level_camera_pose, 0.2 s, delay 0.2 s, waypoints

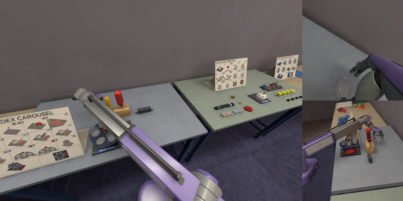R -441 593 605, 0 100 0, 3 0 100, 60, tips 15 11 122, 24 85 123, 7 85 123, -9 31 78, -18 32 70. Base. Camera 644, 0 67 74, 100 0 0
R390648401500600500503500600060t500500500i500500500m500500500r500500500l500500500 B500500500

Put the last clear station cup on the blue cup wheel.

R390653401500600500502500600052t500506500m500497500r500499496l501500497
